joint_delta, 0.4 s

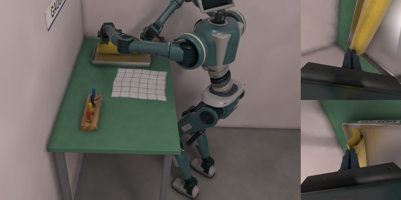R joints 117 -7 -127 93 -102 74 54, 518 -6 107, 62 -33 -72, -48 56 -67, 3. L joints 89 30 -98 62 89 -37 -101, 720 158 109, 62 -34 -71, -47 56 -68, 3. Torso joints 348. Base. Camera -640 1422 1037, 48 -64 -60, -78 -63 5

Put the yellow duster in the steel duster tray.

R390467549476441550555502 L472576465582462523520502 B500500500
